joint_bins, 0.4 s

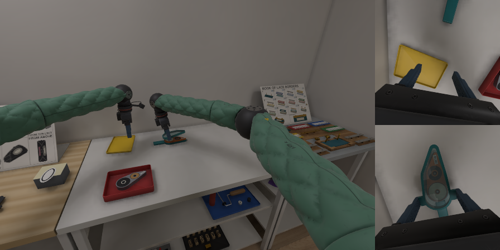R joints 93 14 -96 56 85 -94 -55, 1016 -71 52, 2 -20 -98, -99 -12 0, 85. L joints 97 25 -96 66 97 -89 -41, 989 135 101, 0 0 -100, -99 -14 0, 76. Torso joints 507. Camera 158 -17 500, 89 -18 -41, -20 -98 0

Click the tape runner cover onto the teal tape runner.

128 129 128 129 128 128 128 167 128 128 128 128 128 128 128 177 128
